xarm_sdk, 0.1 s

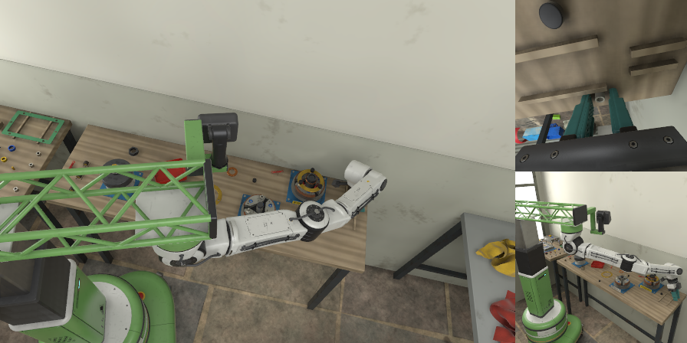R 1011 225 17, 34 -12 -93, 34 94 0, 26. Base. Camera 374 -378 1313, 16 52 -84, 98 -15 10
arm.set_servo_cartesian([1011.1, 225.1, 16.6, 179.8, 21.3, 160.0])
arm.set_gripper_position(233)
base.move(0.0, 0.0, 0.0)

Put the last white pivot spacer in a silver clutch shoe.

arm.set_servo_cartesian([1011.1, 225.2, 16.6, 179.8, 21.3, 160.0])
arm.set_gripper_position(79)
base.move(-0.2, 0.0, 0.0)
